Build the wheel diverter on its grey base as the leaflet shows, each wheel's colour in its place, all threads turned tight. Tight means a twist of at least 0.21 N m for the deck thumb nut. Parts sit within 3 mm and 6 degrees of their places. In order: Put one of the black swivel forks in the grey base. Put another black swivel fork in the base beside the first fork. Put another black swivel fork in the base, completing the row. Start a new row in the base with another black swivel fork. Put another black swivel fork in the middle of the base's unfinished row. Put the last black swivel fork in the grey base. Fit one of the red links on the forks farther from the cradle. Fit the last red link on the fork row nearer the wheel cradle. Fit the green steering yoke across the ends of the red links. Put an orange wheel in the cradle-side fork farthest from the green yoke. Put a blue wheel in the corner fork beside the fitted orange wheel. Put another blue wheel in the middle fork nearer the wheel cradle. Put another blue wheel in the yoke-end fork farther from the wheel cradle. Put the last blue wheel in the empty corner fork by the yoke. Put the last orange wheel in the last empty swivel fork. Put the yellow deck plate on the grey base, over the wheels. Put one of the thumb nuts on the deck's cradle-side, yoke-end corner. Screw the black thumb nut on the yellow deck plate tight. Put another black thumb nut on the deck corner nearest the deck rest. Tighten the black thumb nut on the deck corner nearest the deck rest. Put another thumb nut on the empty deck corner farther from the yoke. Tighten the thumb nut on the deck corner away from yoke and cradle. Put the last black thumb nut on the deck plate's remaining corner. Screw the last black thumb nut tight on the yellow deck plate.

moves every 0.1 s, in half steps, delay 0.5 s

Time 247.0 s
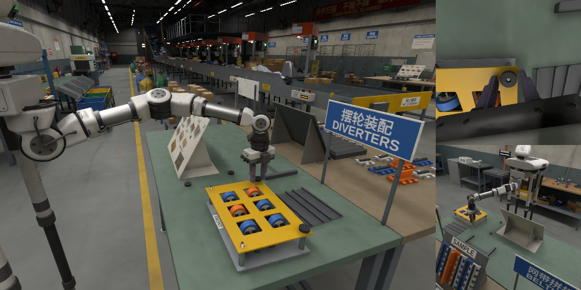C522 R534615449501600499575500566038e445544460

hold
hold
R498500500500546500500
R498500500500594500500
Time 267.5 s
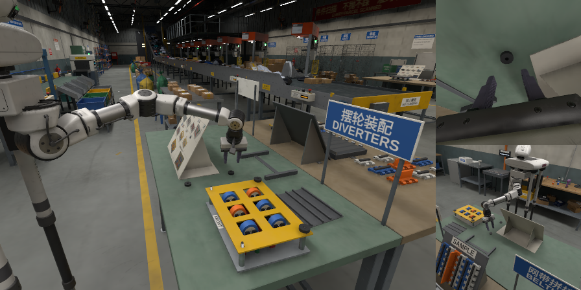C522 R512620499496594534401500488047e426549483

R496534498
R496546498
R498546498502500500500
R498538498
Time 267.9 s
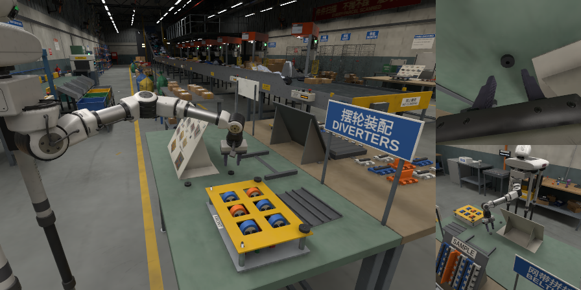C522 R512622499496594534401500489047e426550483

R498526498500500500460
R500512500500500500460
R500504500500500500460
R502500500500500500460
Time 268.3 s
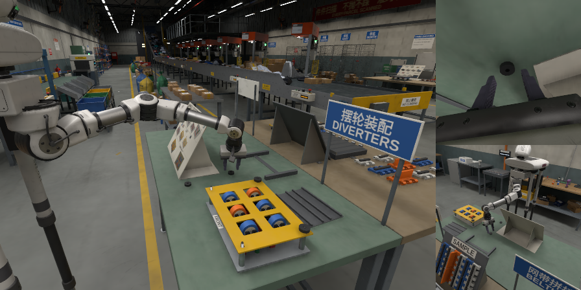C522 R511631498496594534401500488047e426554483

R500500500500500500470
hold
hold
hold
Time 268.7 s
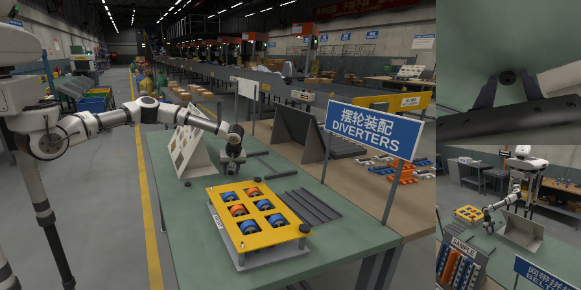C522 R511633498496594534401500488030e427555483

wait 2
R500472500
R502440500
R500404498
R497388490
R489392465500496500500
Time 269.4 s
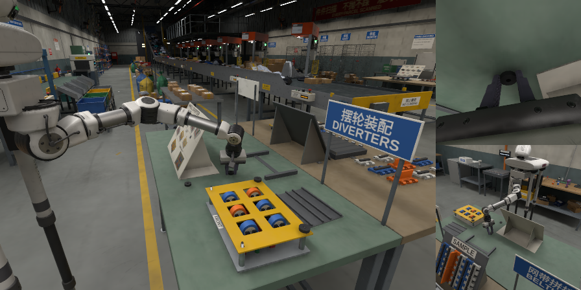C522 R511633498496594534401500488028e427555483

R478412434498494500500
R467444403498490500500
R463470387498490500500
R460486379500490500500
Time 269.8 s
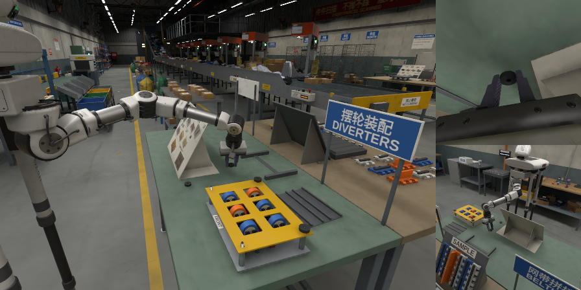C522 R511617497496594534401500489028e425546483

R460490377498488500500
R458490377498488500500
R458490379498488500500
R461490385498490500500
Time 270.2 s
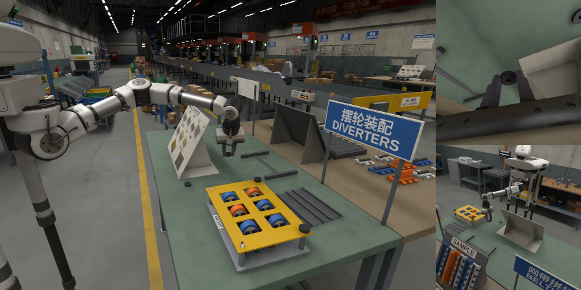C522 R505604480495594534401501483028e422536483

R466492393498490500500
R472500412498492502500
R477508432498494500500
R486518459
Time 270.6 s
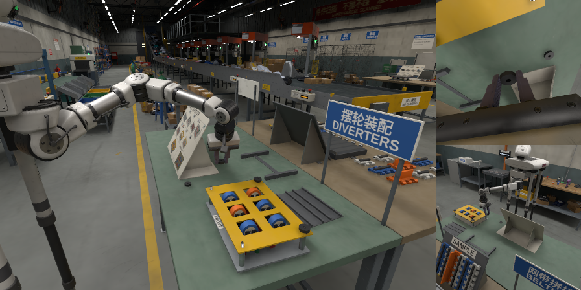C522 R497601456493594533403501476028e423532480

R492522481
R498518496
hold
hold
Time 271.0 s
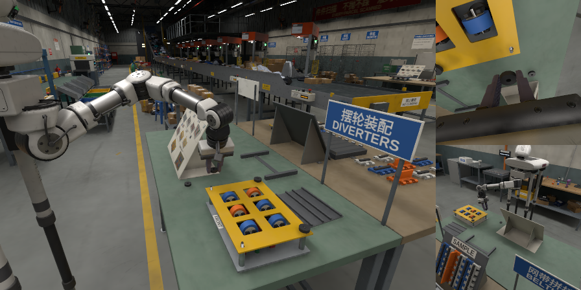C522 R490601437491594532405501470028e427530475

hold
R500514500500500502500
R500530502
R498536502
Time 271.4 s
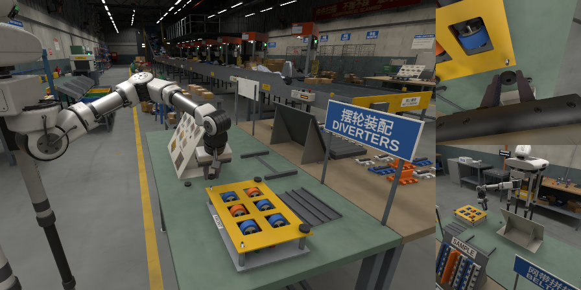C522 R490604436491594531405500470028e428532475

R498528502
R498516500
R500506500
hold
hold
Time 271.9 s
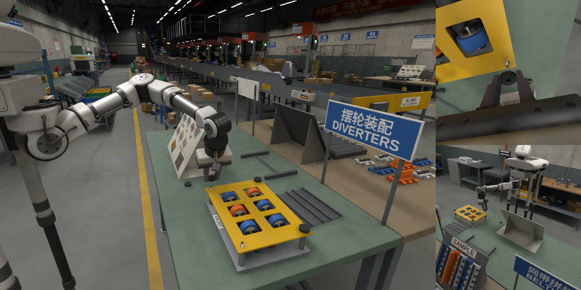C522 R490609436490594531405500470028e429534475

R500502500
R500506500
R500510500
R500512500
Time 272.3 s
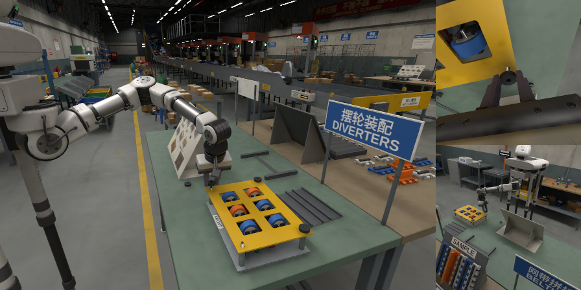C522 R489611436490594531405500470028e429535475

R500512500
R500512500
R500500500
hold
R500492500
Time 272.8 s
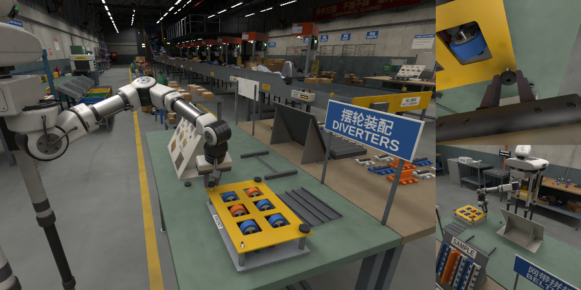C522 R490612436490594532405500470028e430536475

hold
hold
hold
hold
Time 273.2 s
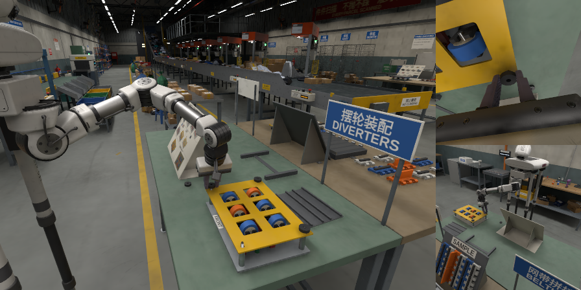C522 R490613436490594531405499470028e430536475

R498502500
R498506502
R498510502
R500510500
R500508500
hold
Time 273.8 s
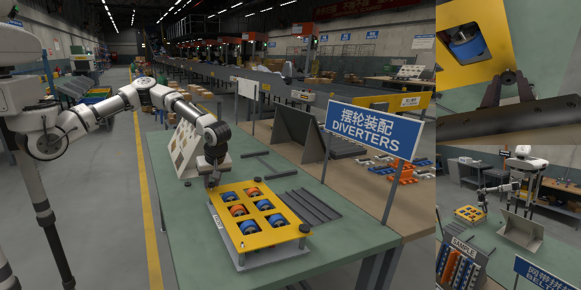C522 R489613436490594531405500470028e430536475

hold
R500502500500500502515
hold
R500502500500500500500
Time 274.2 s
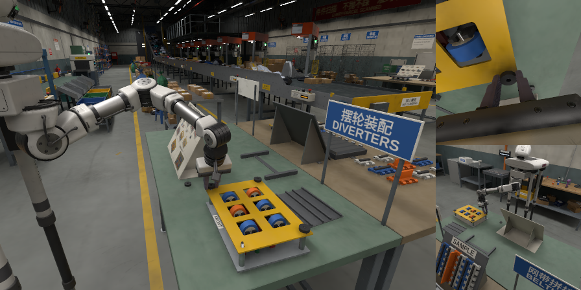C522 R489614436490594531405500470028e430537476

hold
hold
hold
R498500500498484500500
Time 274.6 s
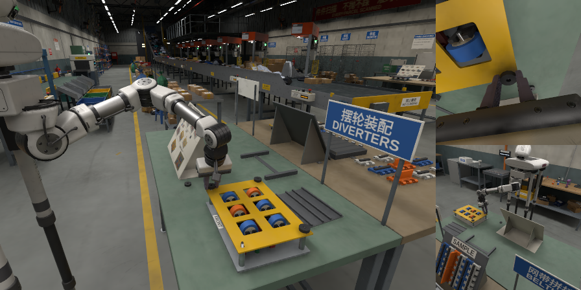C522 R489614436489594532405499470027e430537475

R496502498496454498500
R496502496494428497500
R496502496493416495500
R496500496495414492500
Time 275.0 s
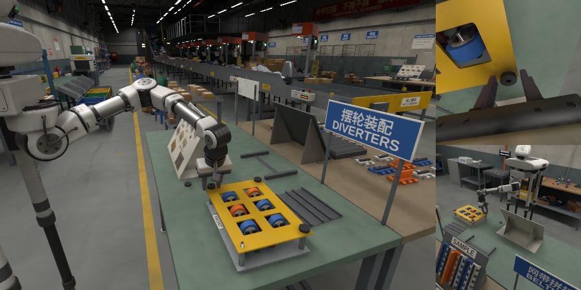C522 R489615436490594532405499470042e430537476

R496500496495414492500
R498500496497416492500
R500502498497416490500
R502502496499416490500
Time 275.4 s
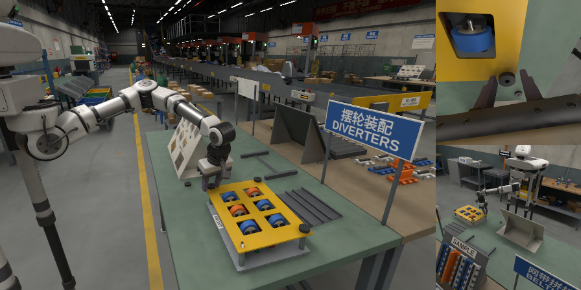C522 R489615436479596519431499428042e430539476

R502500496499416490500
R502500498501416490500
R502500500503414490500
R502500500503414492500
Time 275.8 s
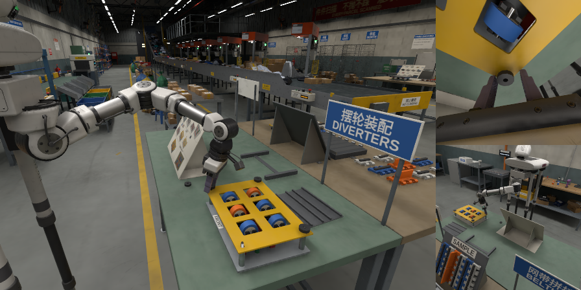C522 R488615435478597504483500401042e427539479

R502502500503416492500
R502502502505416493500
R502500502507414493500e484478504
R502498502508414495500e485492507
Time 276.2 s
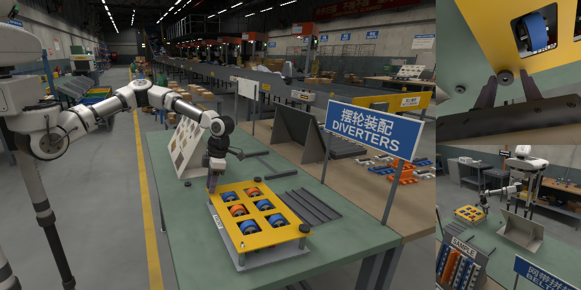C522 R489615435484599495534500406042e422537482

R502500502510416495500e491502507
R502502504510418497500e495508507
R502500504508420497500
R500500504508426499500
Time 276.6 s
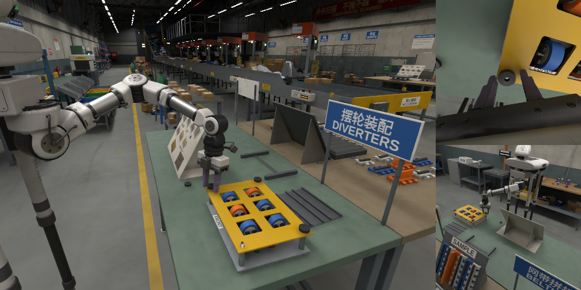C522 R489615435493599491581500442042e418533484

R500498504508436501500e505482489
R500500500504452502460e504500498
R500500502502474500460
R500500502500492500460
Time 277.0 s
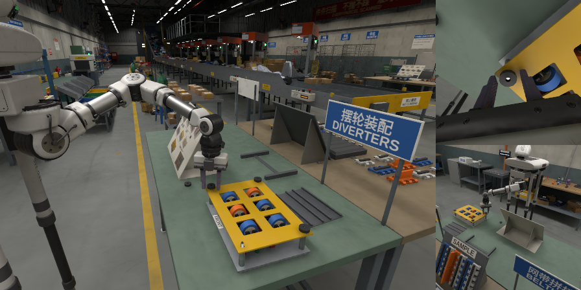C522 R490615436500600496600500502042e417533485

hold
R500500500500500500472
hold
hold
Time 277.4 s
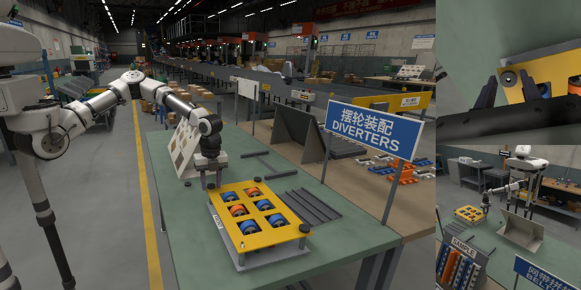C522 R490615436500600499595500530042e417531484

hold
R500500498500546500500
R500500498500592500500
R500500498500616500500
R500500500500618500500
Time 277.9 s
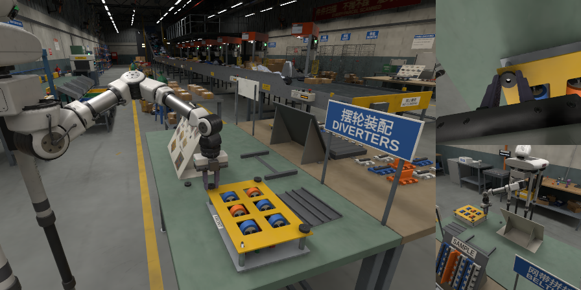C522 R490615436500600499595500530027e417531484

R500500498500618500500
R500500498500618500500e499530510
R500500498500618500500
R498500498500618500500
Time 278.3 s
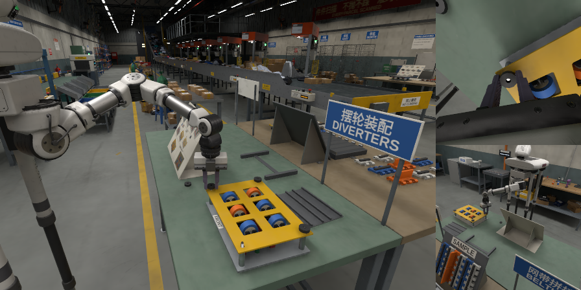C522 R490615436500600499598500481027e417534485

R498502498498618500500
R498502498498618500500
R500502498500618500500
R500502498498618500500
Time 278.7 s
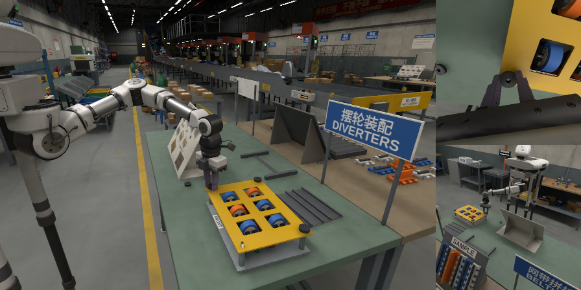C522 R490615436500600499553500415027e417539487

R500502498498618500500
R500502498498618500500
R498502498498618500500
R500502498498618498500
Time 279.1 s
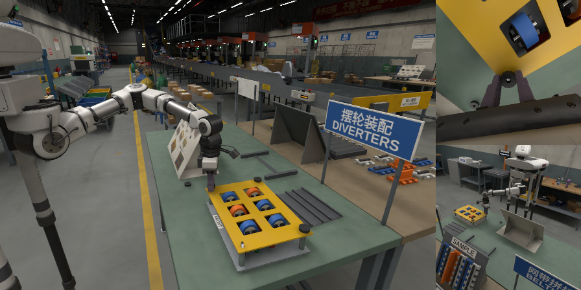C522 R490615436500600500474500403027e417543488

R500502498500618500500
R500502498500618500500
R500502498498618500500e498522504
R500502498498618500500
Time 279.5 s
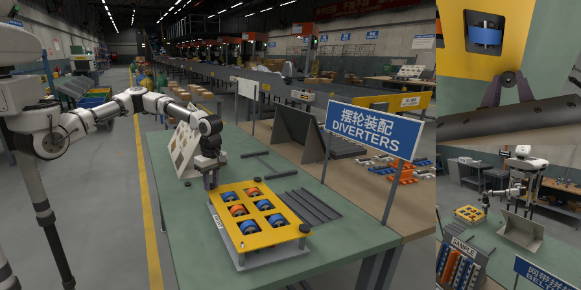C522 R490615436500600499411500454027e417546489

R500502498498618500500
R500502498498618500500
R500502498498618500500
R500502498498618500500
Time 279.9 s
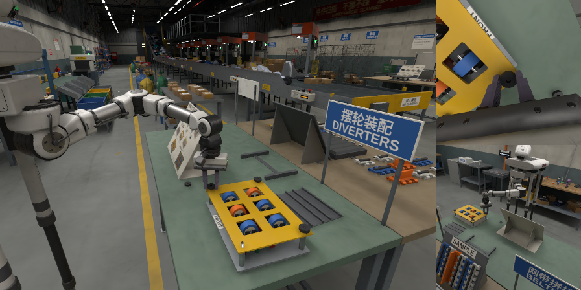C522 R490615436500600499410500543027e417549489

R500502498498618500500
R500502498498610500511
R500502498498572500500
R500502498498530500500
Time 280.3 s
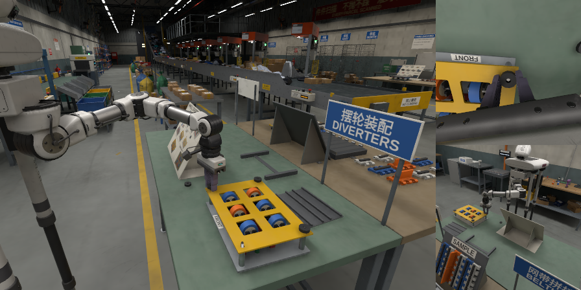C522 R490615436500600500470500595027e417552489

hold
R500500500500492500500
R500500500500452500500
R500500500500410500500
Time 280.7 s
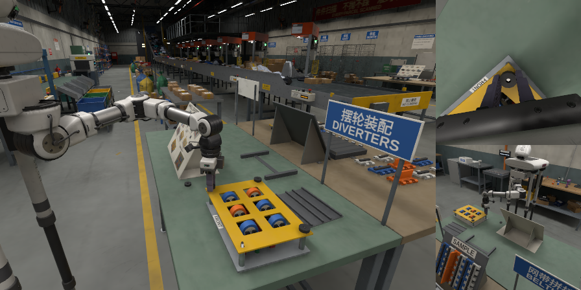C522 R490615436500600500530500596031e417553490

R500500500500384500500
R500500500500380500500
R500500500500380500500
R500500500500378500500
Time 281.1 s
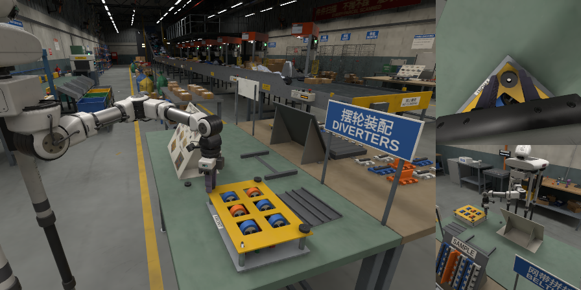C522 R490615436500600499521501598038e417553489

R500498500500378500500
R500500500500378500500
R500500500500380500500e500496500
R500500500498380500500
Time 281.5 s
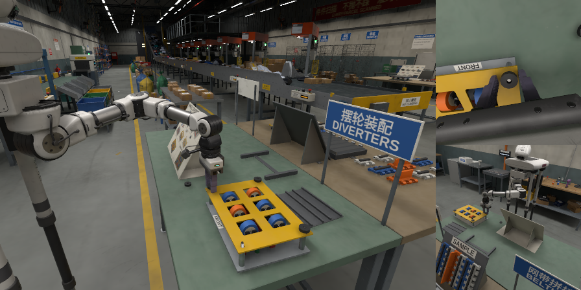C522 R490616436500600499443501582038e417551489

R500500500498378500500
R500500502500378500500
R500500500500378502500
R500500500500380500500
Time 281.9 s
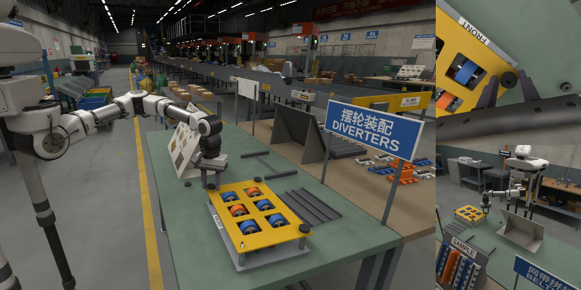C522 R490616436500600500401500511038e417549489

R500500500500380500500
R500500500500378500500
R500500500500378502500
R500500500500378500500
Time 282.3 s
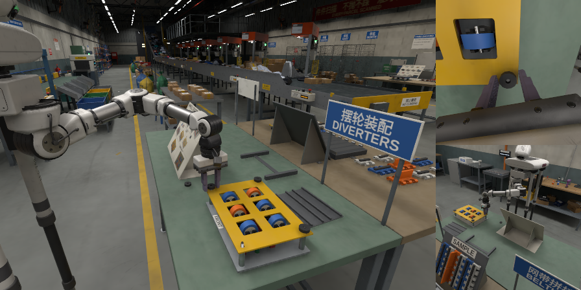C522 R490615436500600499426499433038e417547489

R500498500500380500500
R498500500500380500500
R500500500500380500500
R500500500500378502500
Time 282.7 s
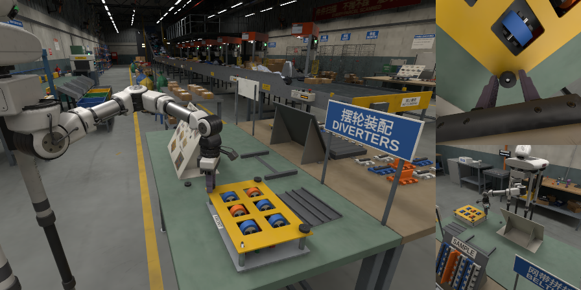C522 R490616436500600499501499400038e417543488

R500500500500378502500
R500500500500378500500
R500500500500380500500
R500498500500386500462
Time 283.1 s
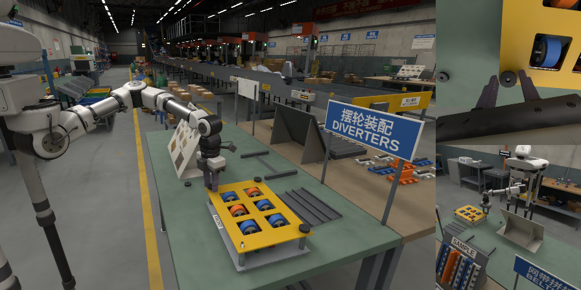C522 R489616436500600499582499442038e417539487

R500500502500426500500
R500500502500470500500
hold
hold
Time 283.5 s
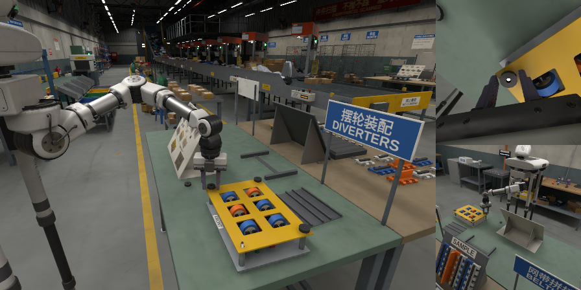C522 R489616436500600499599500513038e417534485

hold
hold
hold
R498500500500546500500
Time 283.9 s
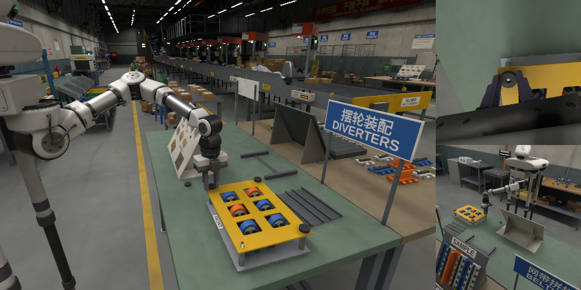C522 R490615436501600499590500544027e417532484

R498500500500594500500
R500500500500620500500
R500500500500620500500
R500500500500620500500
R500500498500622500500
R500500498500622500500
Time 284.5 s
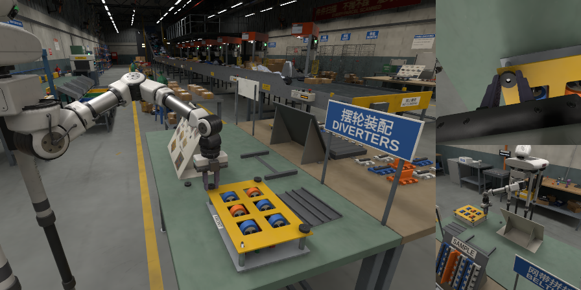C522 R490615436500600499600500505027e417534485

R500500500500622498500
R500500500500622498500
R500500500500622500500
R500500498500620500500
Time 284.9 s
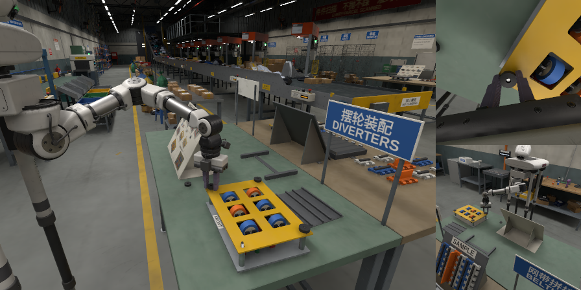C522 R490616436500600499577499437027e417538487

R500500498500620500500e499526506
R500500498498622500500
R500500498498622500500
R500500498500622498500
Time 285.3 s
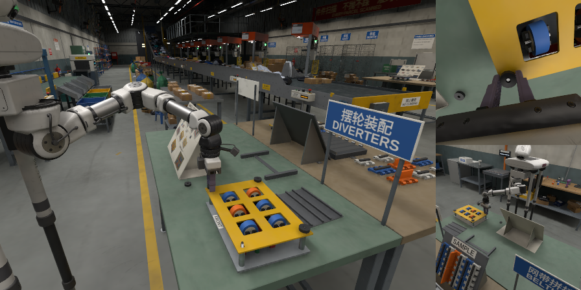C522 R490616436500600499503499400027e417542488

R500500498498622500500
R500500498498622500500
R500500498498620500500
R500500498500620500500
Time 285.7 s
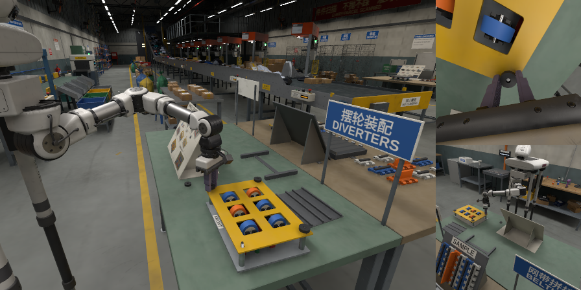C522 R490616436500600499428499431027e417546489

R500500498500622500500
R500500498498622500500
R500500498498622500500
R500500498498622500500
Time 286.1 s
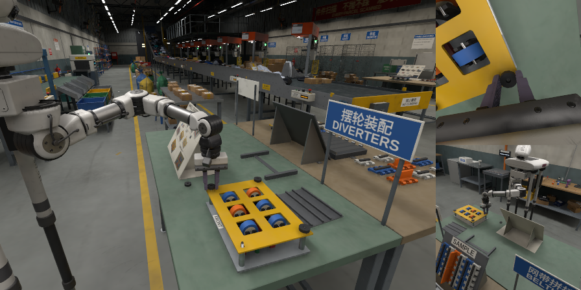C522 R490616436500600499400500508027e417549489

R500500498498622498500
R500500498498622498500
R500500498498614500511
R498500498498574500500
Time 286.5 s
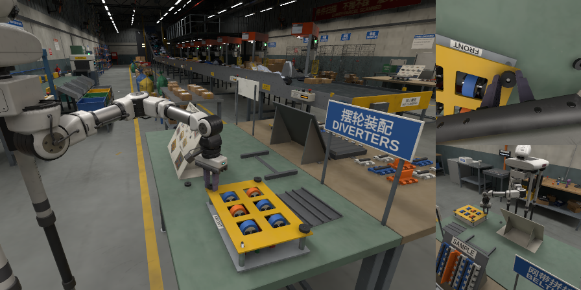C522 R490616436500600499449500586027e417551489

R498500498498530500500
hold
R500502500500492500500
R500502500500452500500
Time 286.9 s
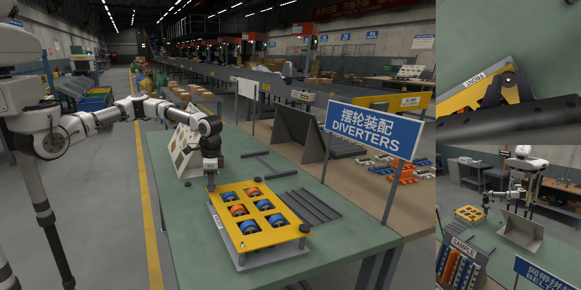C522 R490616436500600500527500596027e417553490

R500500500500410500500e500500500
R500498500500384502500
R500500500500380502500
R500500500500378500500
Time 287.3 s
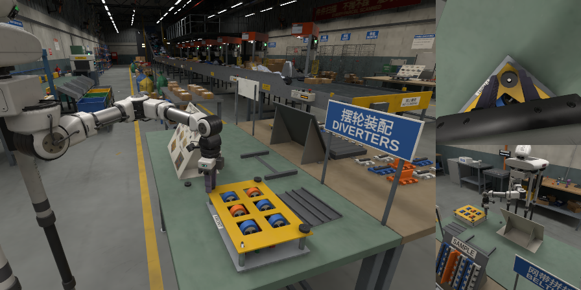C522 R489616436500600499531501595038e417553490

R500500500500378500500
R500500500500378500500
R502500500500380500500
R500500500500380500500
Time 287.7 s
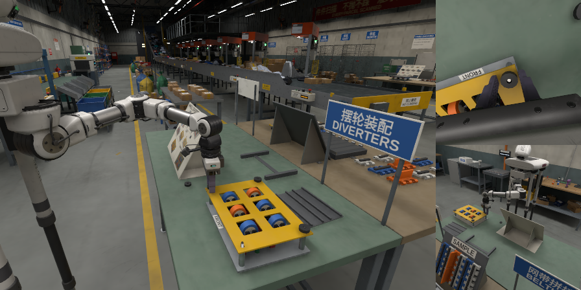C522 R489616436500600499461501592038e417552489

R500500500500378500500
R500500500500378500500
R500500500500378500500
R500500502500380500500
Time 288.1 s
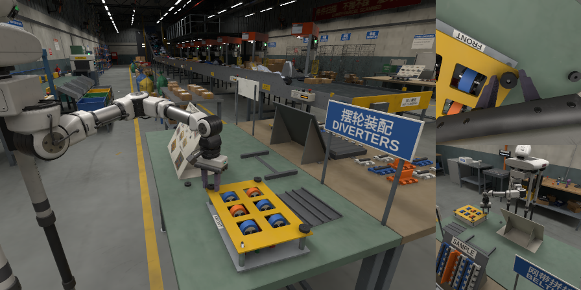C522 R490616436500600499405501532038e417550489

R500500502500380500500
R500500500500378500500
R500500500500378500500
R500500500498378500500
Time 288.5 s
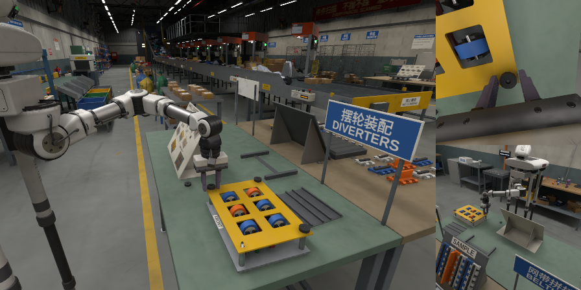C522 R490616436500600499413500450038e417547489

R500498500500380500500
R500498500500380502500
R500500500500380500500
R500500500500378500500
